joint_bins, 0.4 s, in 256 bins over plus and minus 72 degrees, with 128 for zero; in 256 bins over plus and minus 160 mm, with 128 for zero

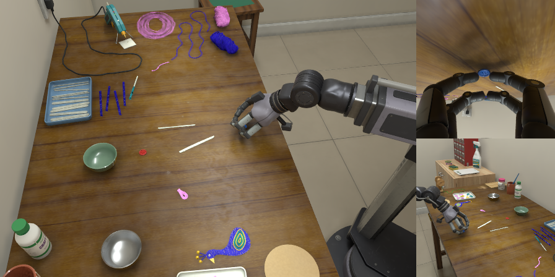R joints 76 4 4 0 -49 -90, 211 -630 777, 16 -64 -75, 97 25 0, 15, tips 18 -18 130, 18 14 131, -18 9 129, -18 -9 129. Torso joints 632. Camera 822 -301 1521, -52 -37 -77, -59 81 1

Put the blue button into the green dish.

128 128 128 128 132 128 1 128 129 128 128 126 128 128 126 128 128 130 128 128
